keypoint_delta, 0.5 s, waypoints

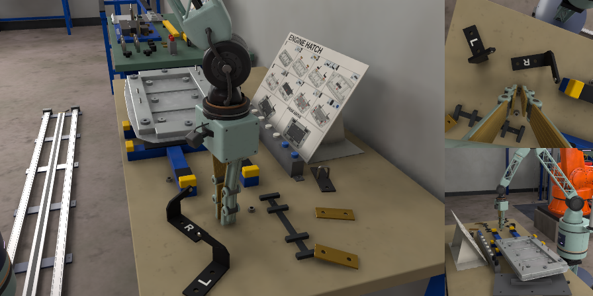R 7 533 679, 0 100 0, -47 0 88, 12. Camera 558, 0 48 88, 100 0 0

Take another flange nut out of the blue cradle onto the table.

R500497500508501486493501515
